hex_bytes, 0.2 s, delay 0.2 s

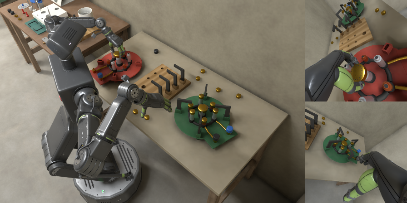R -43 928 740, 0 100 1, 92 -1 40, 96, tips 15 -12 123, 21 106 124, 4 106 125, -13 107 122, -28 104 102. L -301 1135 1411, 1 100 0, -84 0 54, 45, tips 15 -17 124, 24 -77 125, 7 -77 125, -10 -43 56, -22 -42 51. Base. Camera 2082, -4 76 65, 100 6 0

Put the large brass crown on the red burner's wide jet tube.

80080080080080080000080080080080080080080080080080080080080080080080780084A800800800AF7800800800800800800800800800800800800800800800800800800
